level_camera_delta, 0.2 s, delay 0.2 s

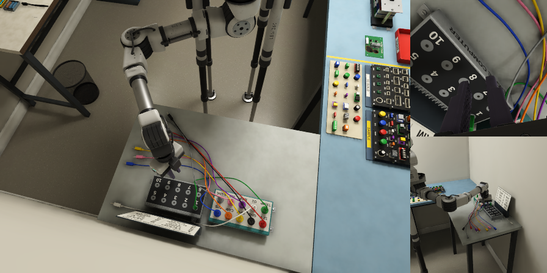R -153 853 233, 9 97 -22, 60 12 79, 19. Base. Camera 952, -5 92 40, 100 5 0

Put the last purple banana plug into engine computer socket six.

R458503576523484543500
